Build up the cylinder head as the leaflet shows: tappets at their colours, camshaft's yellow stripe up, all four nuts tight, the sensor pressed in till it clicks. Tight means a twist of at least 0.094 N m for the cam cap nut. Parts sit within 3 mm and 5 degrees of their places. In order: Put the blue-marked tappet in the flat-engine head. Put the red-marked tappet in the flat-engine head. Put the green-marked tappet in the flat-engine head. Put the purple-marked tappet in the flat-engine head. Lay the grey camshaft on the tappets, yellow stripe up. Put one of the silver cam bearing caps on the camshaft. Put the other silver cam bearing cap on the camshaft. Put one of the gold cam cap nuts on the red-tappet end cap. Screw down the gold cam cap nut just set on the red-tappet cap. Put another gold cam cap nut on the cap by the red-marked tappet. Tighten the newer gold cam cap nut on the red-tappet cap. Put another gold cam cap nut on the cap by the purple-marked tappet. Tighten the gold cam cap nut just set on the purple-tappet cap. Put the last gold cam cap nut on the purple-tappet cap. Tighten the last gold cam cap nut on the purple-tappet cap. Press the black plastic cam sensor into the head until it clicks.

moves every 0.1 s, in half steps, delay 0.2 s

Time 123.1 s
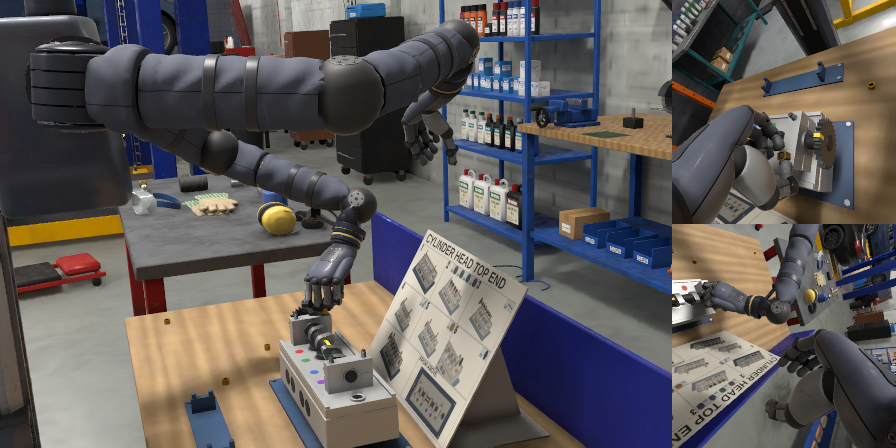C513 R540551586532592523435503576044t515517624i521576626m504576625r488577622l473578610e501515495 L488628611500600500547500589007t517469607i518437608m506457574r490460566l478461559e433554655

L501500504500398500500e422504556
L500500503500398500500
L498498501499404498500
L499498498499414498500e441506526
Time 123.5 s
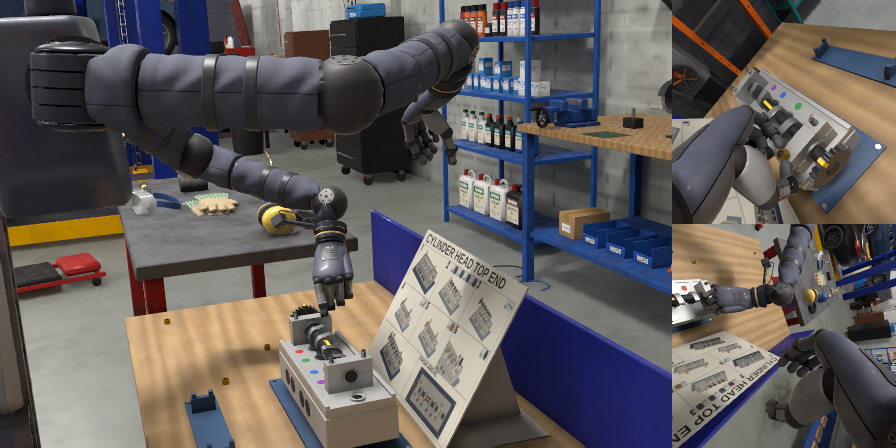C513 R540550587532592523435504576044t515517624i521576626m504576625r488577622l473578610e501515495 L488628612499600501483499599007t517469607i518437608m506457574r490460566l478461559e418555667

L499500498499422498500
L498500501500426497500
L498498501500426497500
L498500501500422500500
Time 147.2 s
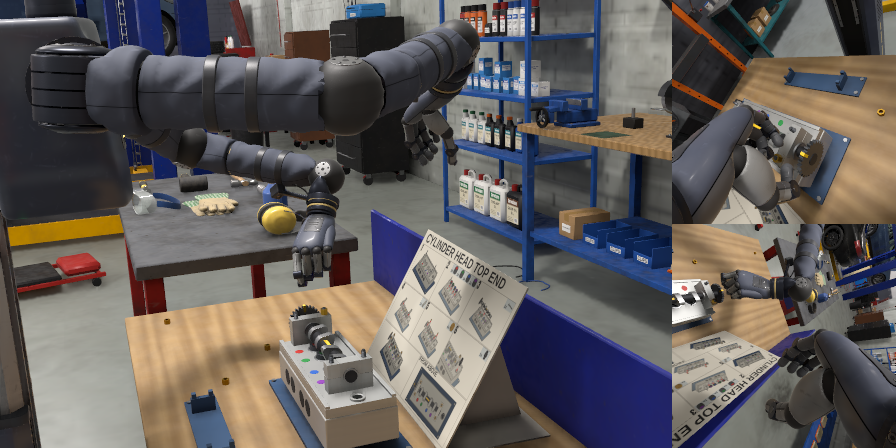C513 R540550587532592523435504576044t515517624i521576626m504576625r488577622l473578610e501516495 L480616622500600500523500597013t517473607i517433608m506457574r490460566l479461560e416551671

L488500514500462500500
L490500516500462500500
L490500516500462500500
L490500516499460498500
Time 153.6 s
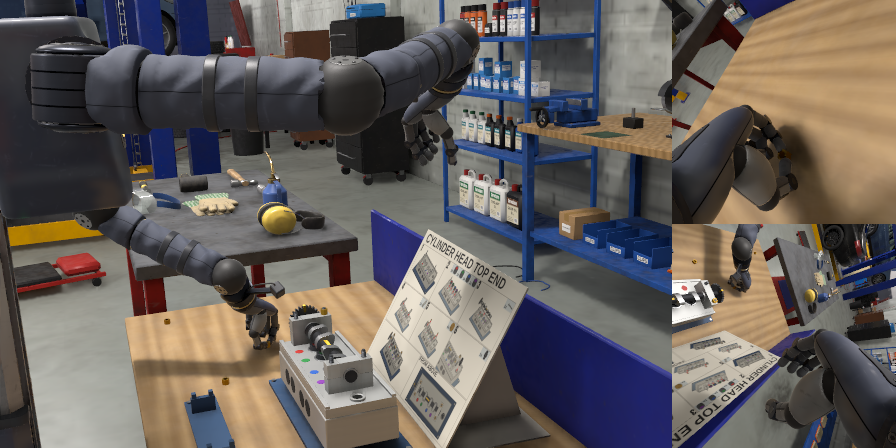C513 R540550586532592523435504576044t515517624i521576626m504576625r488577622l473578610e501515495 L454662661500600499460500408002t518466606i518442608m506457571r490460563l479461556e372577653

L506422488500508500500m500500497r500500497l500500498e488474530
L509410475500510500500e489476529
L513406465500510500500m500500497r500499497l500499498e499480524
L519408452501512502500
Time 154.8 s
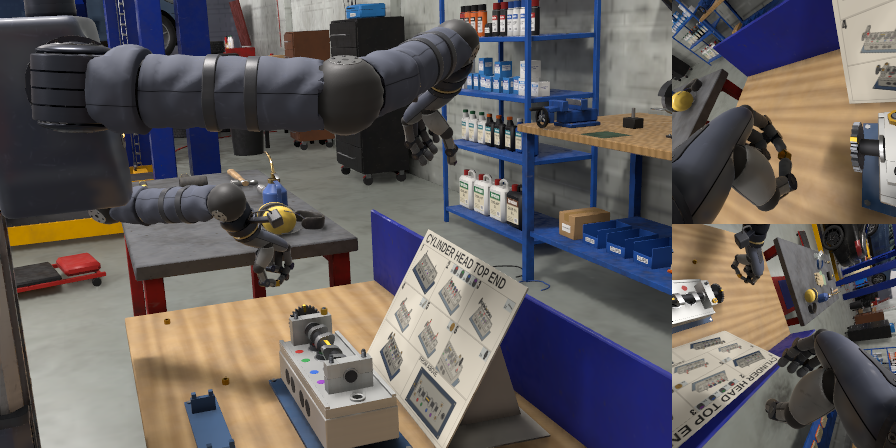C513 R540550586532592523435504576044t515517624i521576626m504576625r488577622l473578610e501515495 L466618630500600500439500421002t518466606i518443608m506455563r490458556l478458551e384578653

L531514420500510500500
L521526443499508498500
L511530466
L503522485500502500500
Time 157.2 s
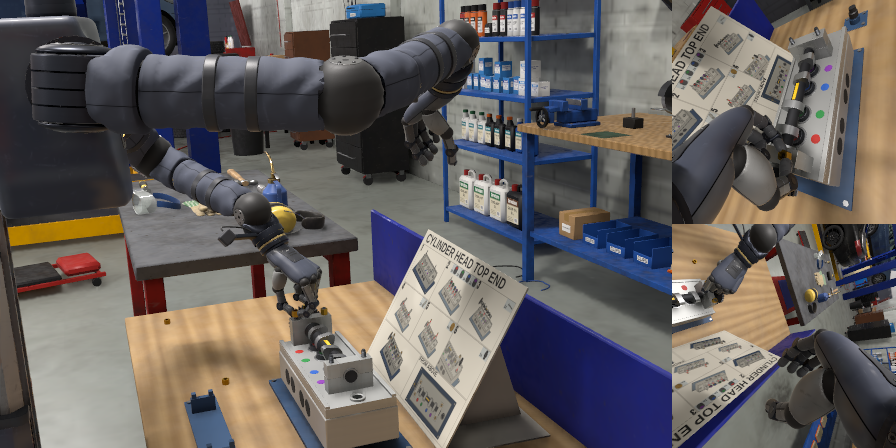C513 R540550587532592523435504576044t515517624i521576626m504576625r488577622l473578610e501516494 L475627608500600500431500573002t518466606i518443608m506455562r490457556l478458551e402552675

L497502500500572500500
L497500500500574500500
L497500500500580500500
L497502500498592501500
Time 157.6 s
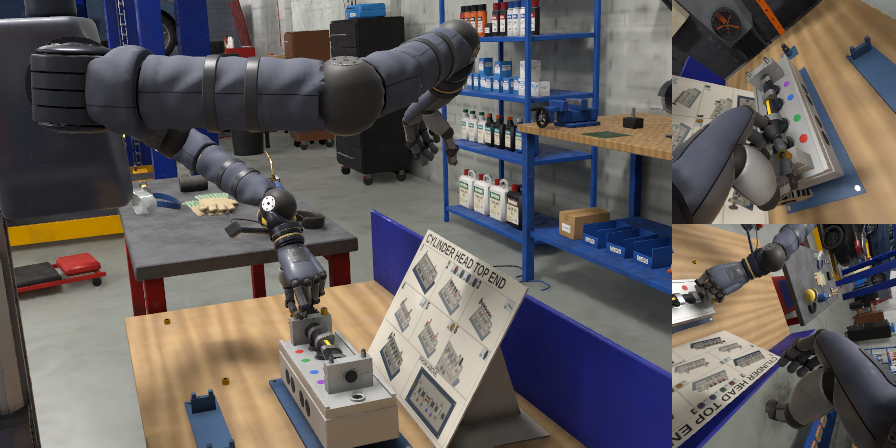C513 R540550586532592523435504576044t515517624i521576626m504576625r488577622l473578610e501515494 L475627608500600501471499596002t518466607i518443608m506455562r490457556l478458551e413546675

L497502500500602503500e573504453
L497502500501606502500
L496502501500606500500
L496500501500606500500e573494440
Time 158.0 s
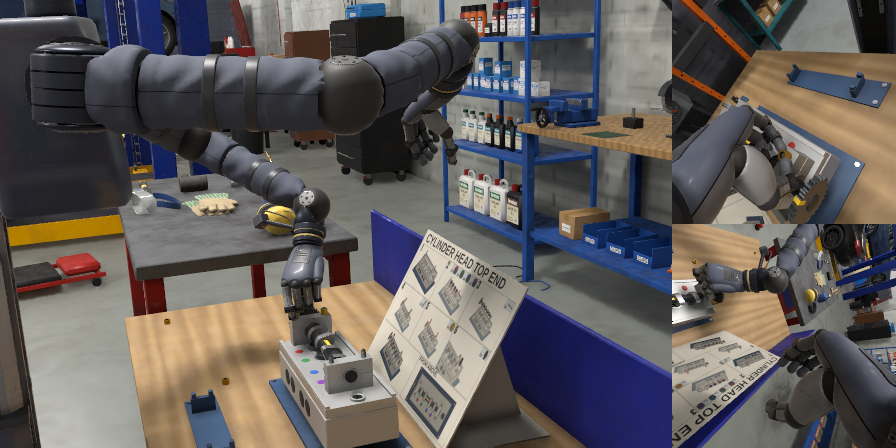C513 R540550586532592523435504576044t515517624i521576626m504576625r488577622l473578610e501515495 L475627607501600500549500587002t518466607i518443608m506455562r490457556l478458551e427547666

L496500501501606502500
L497502502501604502500
L497500502501604502500e552484444
L495500504502604499500e550474450
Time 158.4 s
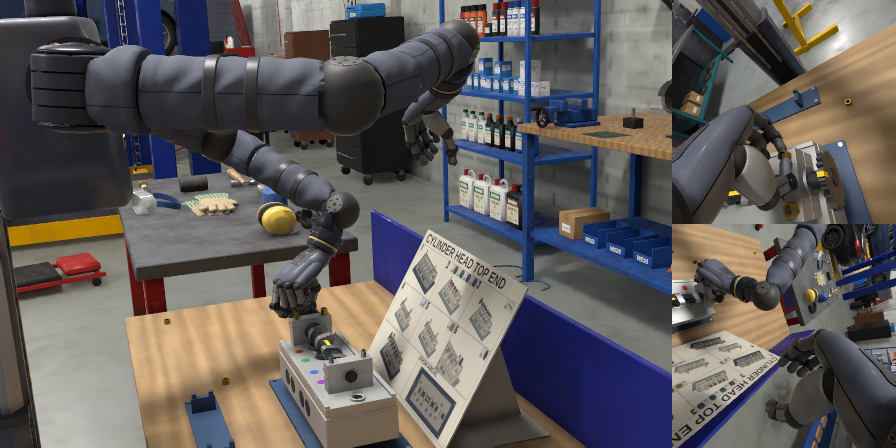C513 R540550586532592523435504576044t515517624i521576626m504576625r488577622l473578610e501515495 L474627607500600500593500537002t518466606i518443608m506455562r490457556l478458551e441546653

L498502504500590500500t500494497i501507496
L498500504500554500500t500499499i500501499
L500500503500522500500t500501500i500499500
L500502503500506500500t500503500i499497500
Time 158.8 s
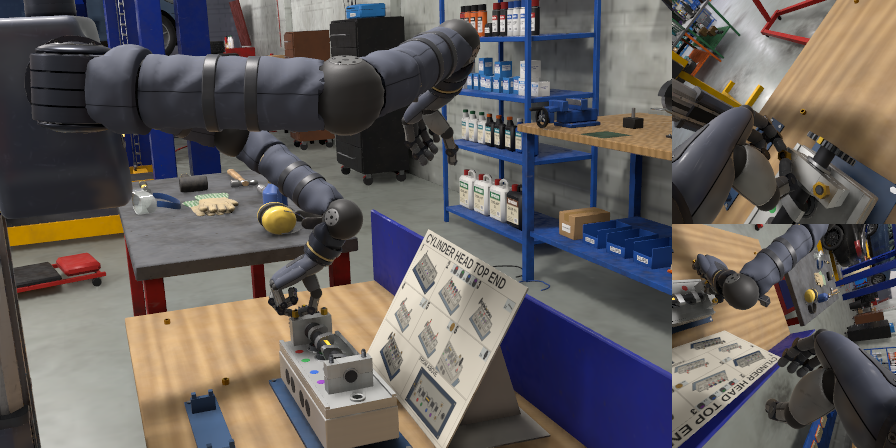C513 R540550586532592523435504576044t515517624i521576626m504576625r488577622l473578610e501515495 L474627607500600500597500476003t518467607i518443608m506455562r490457556l478458551e448542646

Lt500504501i499496500
L499500498500500500500t500504500
Lt500502500i499496500m500501502r500501501l500501501
L500498497500484500500t500499499i500498499m500501506r500501502l501503503
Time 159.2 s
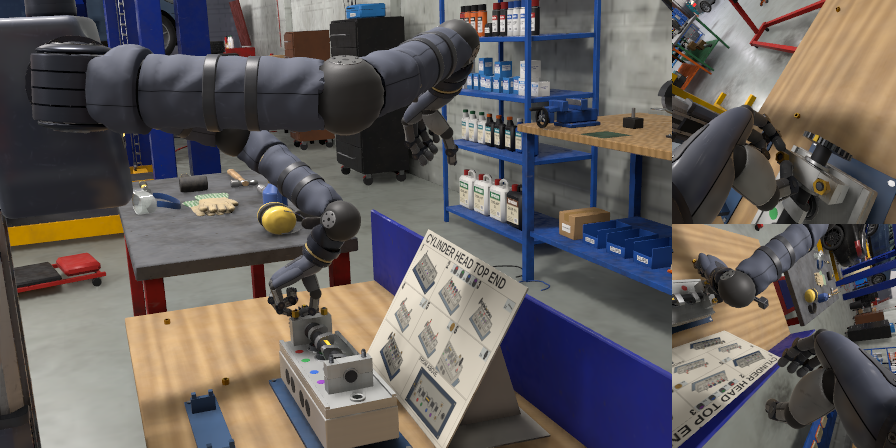C513 R540550587532592523435504576044t515517624i521576626m504576625r488577622l473578610e501515495 L474627608500600500596500473009t518471607i518438609m506455562r490457556l478458551e449542645

L500500497500442500500r500502506l500502505e485506520
L502502499500408500500m500500506r500501504
L503500500499396498500m500500506r500501507
L501500502499392498500l501500502e450512560
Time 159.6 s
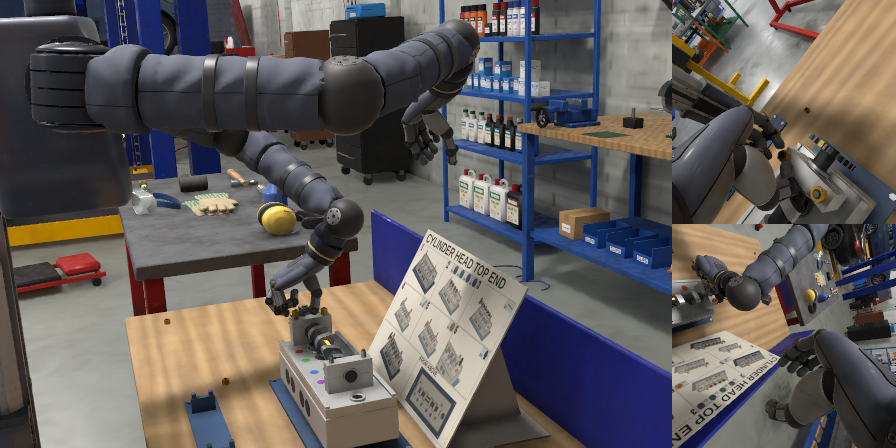C513 R540550586532592523435504576044t515517624i521576626m504576625r488577622l473578610e501515495 L474627607500600501600500510008t518470606i518437608m506456568r490459561l478461555e446544649

L501498502500392500500m500501503
L503498500500392500500m500500502r500500502l501500502
L503500500499392498500l500500502e427504565
L501500502499394498500
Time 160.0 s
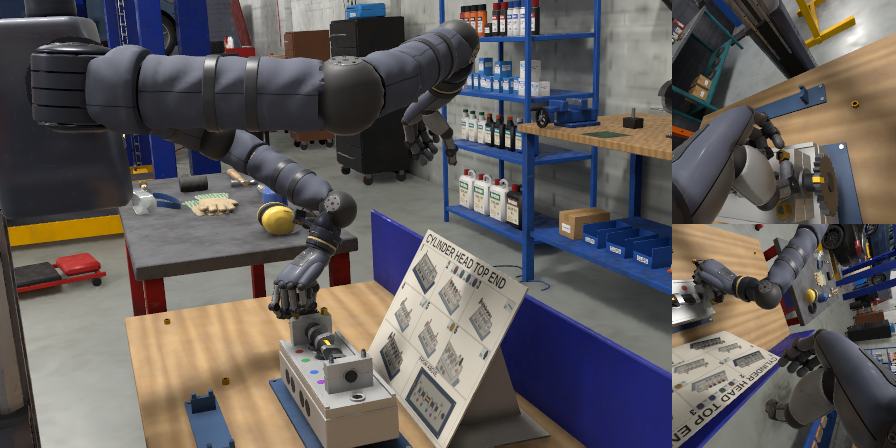C513 R540550586532592523435504576044t515517624i521576626m504576625r488577622l473578610e501515495 L475627607500600501555499583008t518469606i518437608m506457574r490459566l479461558e434546661

L500498503499394498500l500500502
L501498502499398498500l500500501e429488548
L501500502499408498500
L500500500499418498500
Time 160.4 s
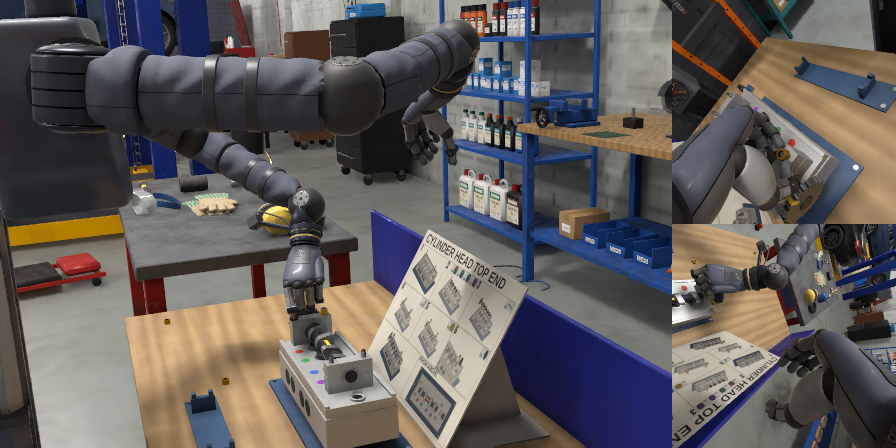C513 R540550587532592523435504576044t515517624i521576626m504576625r488577622l473578610e501515495 L475627608499600501483499599008t518469606i518437608m506456574r490459566l479461560e419545673

L497500500499426498500e448510518
L498498497499428498500e432540505
L499498498499426498500e420568489
L498498501500422497500
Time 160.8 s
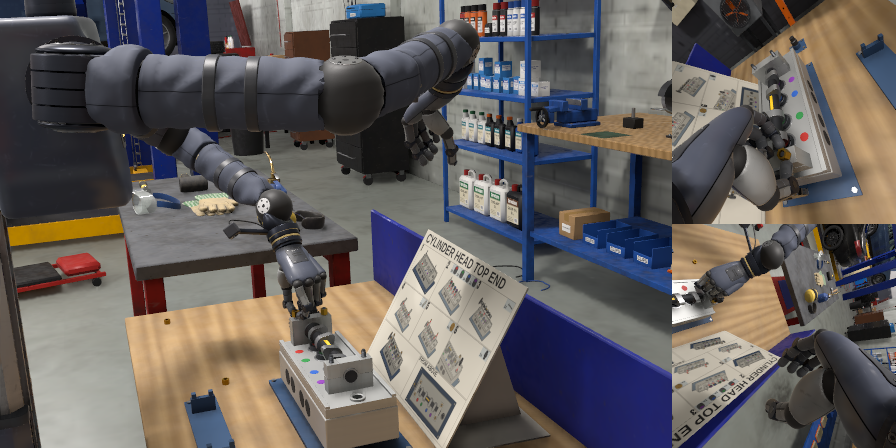C513 R540550586532592523435504576044t515517624i521576626m504576625r488577622l473578610e501515495 L475628608499600500439499579008t518469606i518437608m506456574r490459566l478461560e407548676

L498500504502414499500
L501498502502404499500t500498500i500501500
L501500502502430499500t500495500i500505500
L501500502502474499500
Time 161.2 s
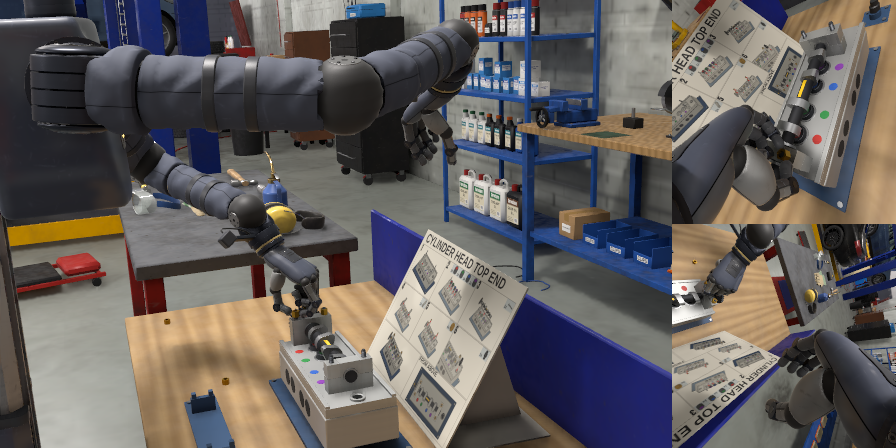C513 R540550587532592523435504576044t515517624i521576626m504576625r488577622l473578610e501516495 L475627609499600499404499529008t518469606i518437608m506456574r490459566l478461560e393563669

L501500502502504499500i501505500
L501500502500512500500t500503500i501505500
L502502499500538500500t500502500i500501500
L500502497501572502500t500498498i500503498m500500499r500500499l500500499
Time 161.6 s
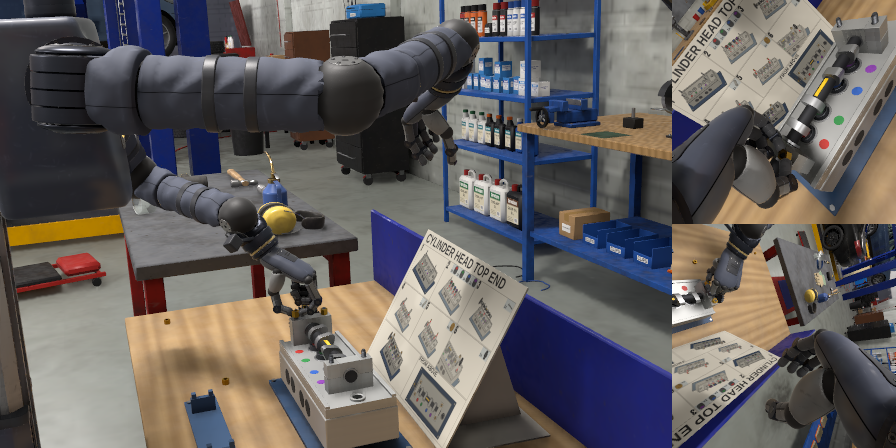C513 R540550587532592523435504576044t515517624i521576626m504576625r488577622l473578610e501516495 L475627609500600500403500524003t518468607i519442608m506456574r490459566l478461560e392565668

L500500497501586502500t501493497i501506496m500500497r500500497l501500497
L500500500498582501500t501491496i502509495
L500500500497576500500m500500497r500500497l501499497
L500498500500574500500t501491496i502509495m500500497r500500497l501499497
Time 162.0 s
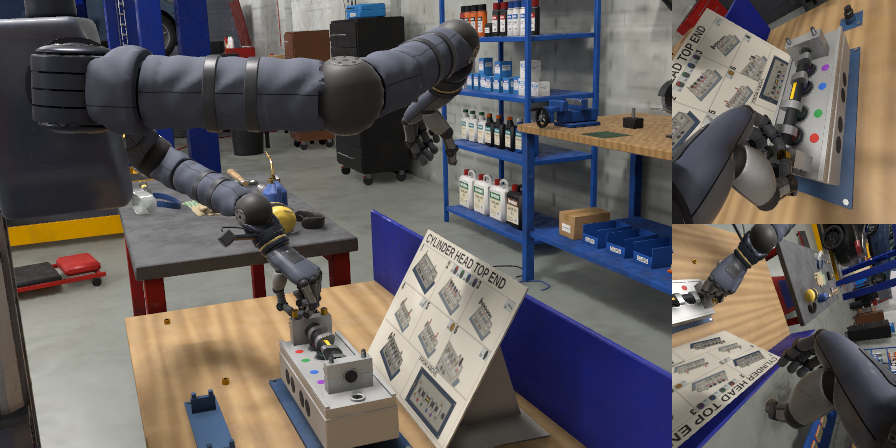C513 R540550587532592523435504576044t515517624i521576626m504576625r488577622l473578610e501516494 L475628608499600501428499569002t518466606i519442608m507456572r490460564l479461557e402553675

L499498498500574500500m500500497r500500497
L499498498498578501500m500500497r500500497l500500498
L499498498498584501500i501510495m500500497r500500497l500500498
L498500497498594501500
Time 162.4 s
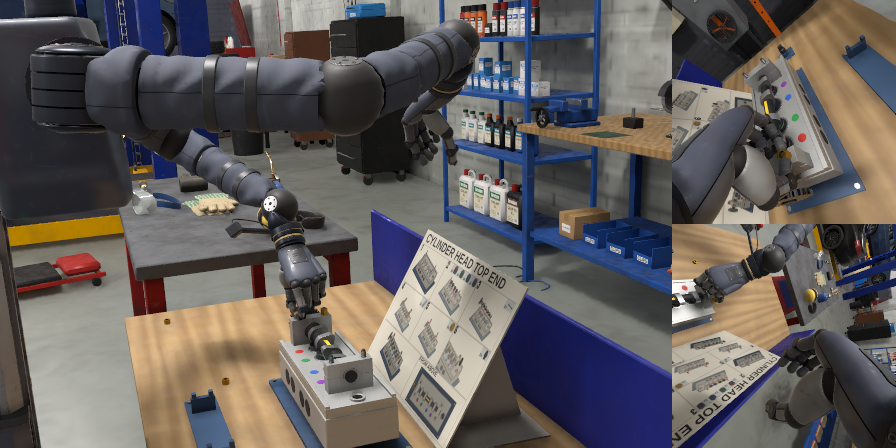C513 R540550586532592523435504576044t515517624i521576626m504576625r488577622l473578610e501516494 L475628608500600501475499597001t518466606i519442608m507456568r490460561l479460554e413548674

L496500498498600501500m500500497r500499497l500499498
L496498498498602501500
L496500498500602500500
L497500500500604500500m500499498r499499499l500499499e573490440
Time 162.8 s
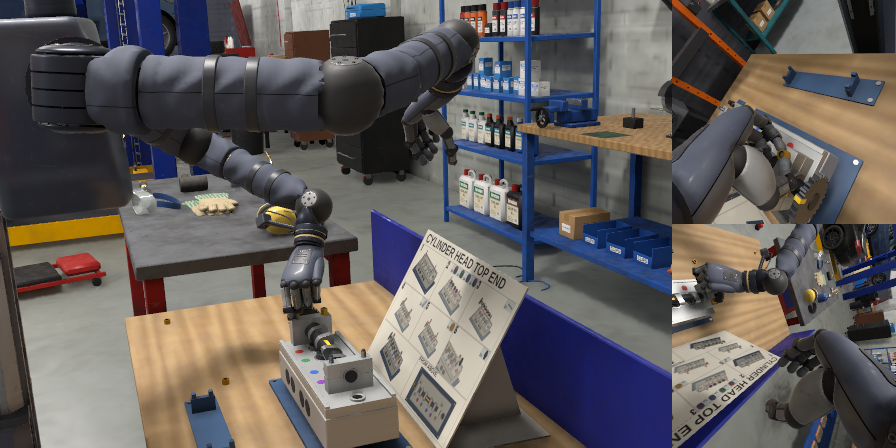C513 R540550586532592523435504576044t515517624i521576626m504576625r488577622l473578610e501516495 L475628607500600500552500585002t517466606i518442608m507456565r490459557l479459552e427550665

L496500501500604500500
L496500501503602500500
L496500501503600500500r500499499e549484449
L497500502500602500500
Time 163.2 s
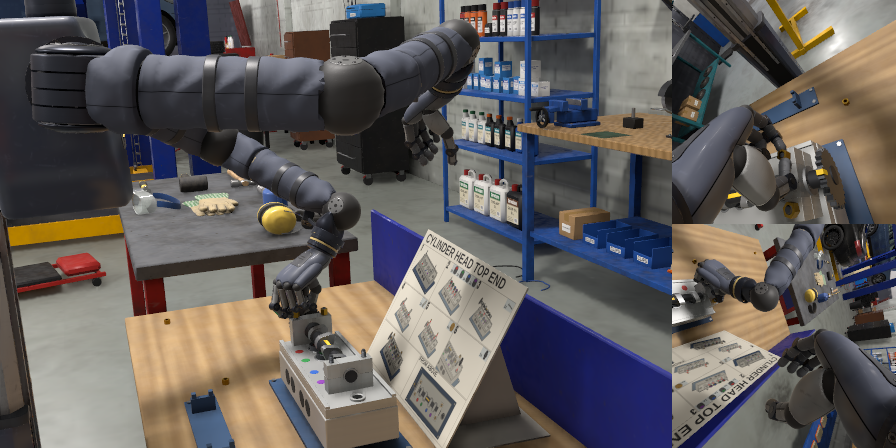C513 R540550586532592523435504576044t515517624i521576626m504576625r488577622l473578610e501515495 L474628607500600500594500534002t517466606i518442608m507455563r490458556l478458551e441548653

L495500504500602500500
L495500504500602500500
L498498504500584500500t501495498i501505497e522480480
L498500504500548500500t500499500i500501500
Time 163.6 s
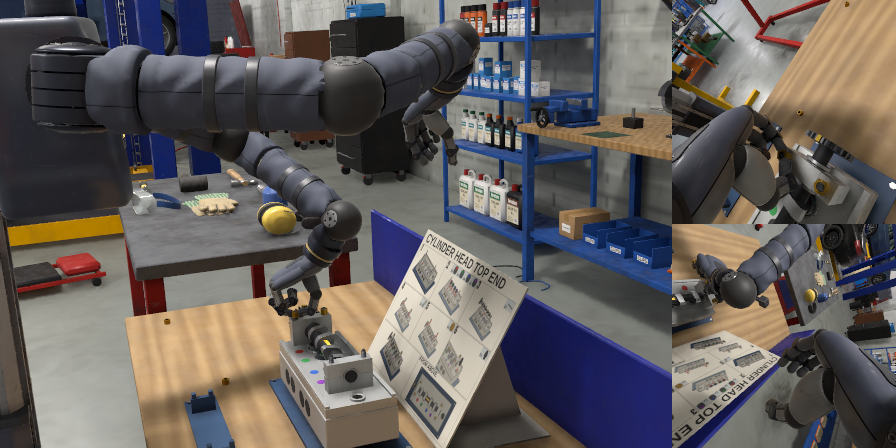C513 R540550586532592523435504576044t515517624i521576626m504576625r488577622l473578610e501515495 L474628607500600500592500460002t517466606i518443608m507455563r490457556l478458551e448544645

L500500503500520500500t500501500i500498500
Lt500503500i500497500
L498500501t500504501i499496500
hold
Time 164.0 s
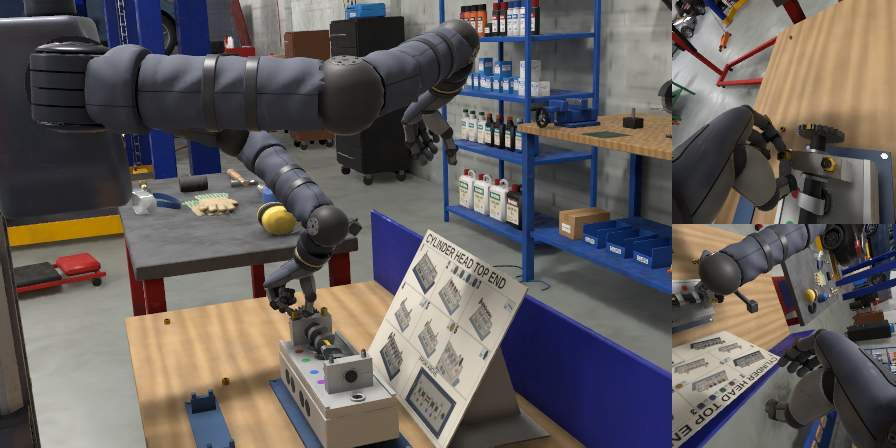C513 R540550586532592523435504576044t515517624i521576626m504576625r488577622l473578610e501515495 L474628608500600500580500440006t517469607i518440608m507455563r490457556l478458551e450542643

Lt500502499
Lt500499499i500498500m500501503r500501502l500501502
Li500499499m500500506r500501504l500501503
L500500497m500500506r500503505l501503504
Lm500500506r500501506l501502505
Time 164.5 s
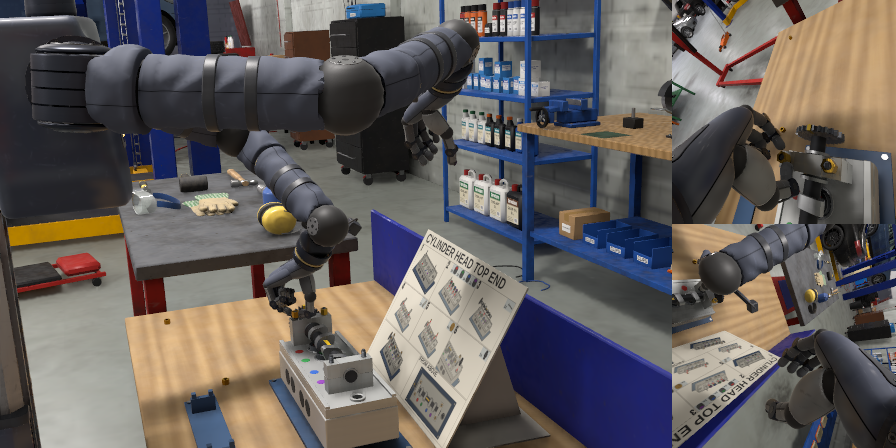C513 R540550587532592523435504576044t515517624i521576626m504576625r488577622l473578610e501515495 L473628608500600500580500440009t517470607i518437609m507456564r490458557l478459552e450542643

L499500498m500501505r500500504l500500503
Lm500501504r500499503l500500503
Lr500500502
L500498500500494500500m500500502r500500502l500500502
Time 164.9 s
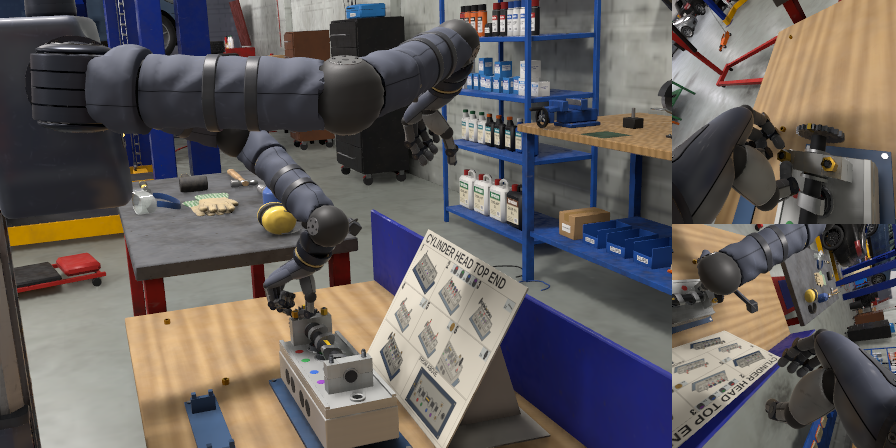C513 R540550586532592523435504576044t515517624i521576626m504576625r488577622l473578610e501515495 L473628608500600500580500440008t517470607i518437608m507456573r490459563l478460557e450543643

L502498499500458500500
L502500499500416500500r500500501
L502502499500394500500l501500501e474518528
L502502499500388500500
